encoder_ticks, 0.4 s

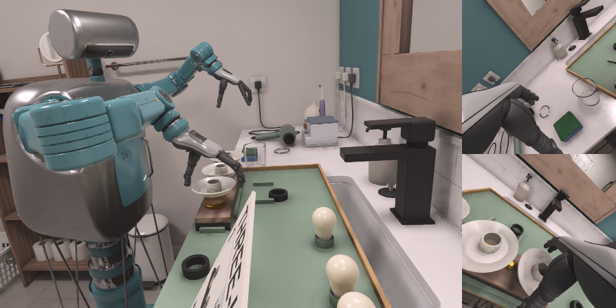R joints 105 49 -91 143 58 -95 104, 414 -166 102, 0 5 -100, 98 -19 -1, 96, tips 14 -14 122, 21 125 112, 4 125 114. L joints 121 82 -81 129 -96 87 -132, 428 333 227, 0 0 -100, -100 0 0, 96, tips 15 12 123, 21 -106 124, 4 -106 125. Torso joints 258. Base. Camera 567 -836 368, -14 95 -28, 99 11 -9
3241,2610,1011,3674,2712,962,3232,96,14,-14,122,21,125,112,4,125,114,3426,2975,1130,3519,960,3035,543,96,15,12,123,21,-106,124,4,-106,125,258,0,0,2048

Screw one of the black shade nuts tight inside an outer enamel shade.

3261,2612,1034,3661,2748,959,3213,96,15,-24,116,21,118,117,4,119,118,3426,2975,1130,3519,960,3035,543,96,15,12,123,21,-106,124,4,-106,125,258,0,0,2048
